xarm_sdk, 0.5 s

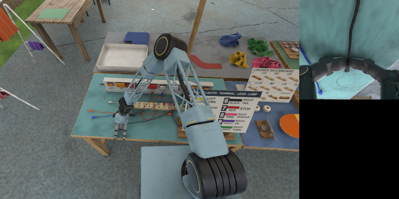R 472 435 855, -10 34 -94, -99 -16 5, 5, tips 0 -18 157, 30 123 159, 0 10 160, -30 108 170. Base. Head -2 57. Camera 10 201 1910, 55 -1 -83, -3 -100 0
arm.set_servo_cartesian([472.1, 435.4, 854.9, 176.9, 20.3, -81.9])
arm.set_gripper_position(27)
arm.move_thumb(0.0, -17.6, 156.7)
arm.move_index(30.3, 122.6, 158.7)
arm.move_middle(0.0, 10.4, 160.0)
arm.move_ring(-30.3, 107.9, 169.7)
base.move(0.0, 0.0, 0.0)
head.move(-1.6, 56.6)

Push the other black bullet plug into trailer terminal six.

arm.set_servo_cartesian([481.3, 417.6, 905.2, 177.6, 16.0, -79.9])
arm.set_gripper_position(0)
arm.move_thumb(0.0, -11.1, 154.2)
arm.move_index(30.3, 108.7, 168.5)
arm.move_middle(0.0, -0.7, 154.0)
arm.move_ring(-30.3, 95.5, 176.2)
head.move(-1.7, 56.6)
